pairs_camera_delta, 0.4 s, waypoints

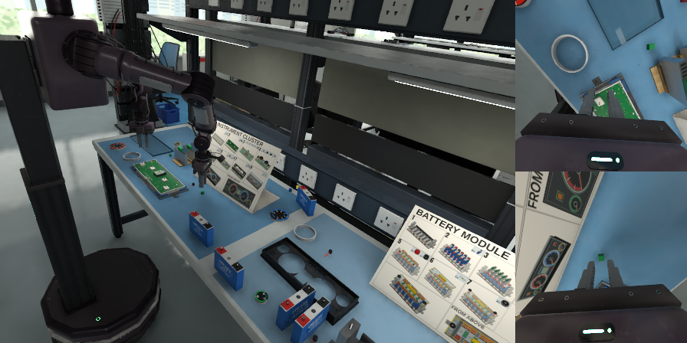R -248 53 1329, -9 87 48, -20 45 -87, 23. L -586 -137 1510, -9 88 47, 99 3 13, 22. Base. Camera 764, 9 -87 -48

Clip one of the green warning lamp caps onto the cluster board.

R: position x=-6 y=+35 z=+20 rotation rx=+0.2 ry=+0.2 rz=-0.1 | L: rotation rx=-0.1 ry=+0.0 rz=-0.1 | base forward=+0 left=+0 turn_left=+0.0
